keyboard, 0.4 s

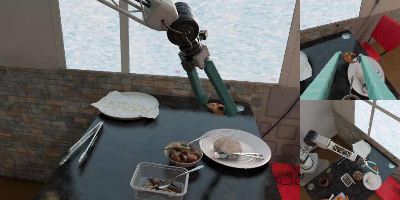R 259 448 951, 42 80 42, 71 0 -71, 97. Camera 1324, 0 41 91, 100 -1 0

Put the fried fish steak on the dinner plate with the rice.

> d61 f18 s50 i4 q7 l3 x6
